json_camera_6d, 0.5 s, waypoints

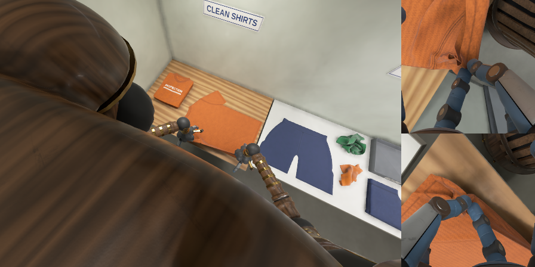R 312 192 1067, 0 34 94, -89 -43 15, 0, tips 0 -6 179, 115 0 177, 0 11 181, -120 0 176. L -101 38 1046, 0 33 94, 76 61 -22, 0, tips 0 11 182, 115 0 177, 0 -6 182, -115 0 177. Base. Head 38 70. Camera 1937, 0 -34 -94
{"right": {"position": [0.312, 0.192, 1.067], "rotation": [-0.453, 0.839, -0.300, -0.891, -0.427, 0.152], "gripper": 0.000, "thumb": [0.000, -0.006, 0.179], "index": [0.115, 0.000, 0.177], "middle": [0.000, 0.011, 0.181], "ring": [-0.120, 0.000, 0.176]}, "left": {"position": [-0.101, 0.038, 1.046], "rotation": [0.648, -0.719, 0.251, 0.761, 0.611, -0.216], "gripper": 0.000, "thumb": [0.000, 0.011, 0.182], "index": [0.115, 0.000, 0.177], "middle": [0.000, -0.006, 0.182], "ring": [-0.115, 0.000, 0.177]}, "base": [0.000, 0.000, 0.000], "head": [0.655, 1.227]}

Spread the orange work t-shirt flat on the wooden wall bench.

{"right": {"position": [0.319, 0.183, 1.066], "rotation": [-0.451, 0.841, -0.299, -0.892, -0.425, 0.152], "gripper": 0.000, "thumb": [0.000, 0.020, 0.161], "index": [0.115, 0.000, 0.177], "middle": [0.000, -0.029, 0.150], "ring": [-0.120, 0.000, 0.176]}, "left": {"position": [-0.086, 0.014, 1.040], "rotation": [0.668, -0.701, 0.248, 0.744, 0.629, -0.225], "gripper": 0.000, "thumb": [0.000, -0.020, 0.161], "index": [0.116, 0.000, 0.176], "middle": [0.000, 0.036, 0.152], "ring": [-0.115, 0.000, 0.178]}, "base": [0.000, 0.000, 0.000], "head": [0.655, 1.227]}
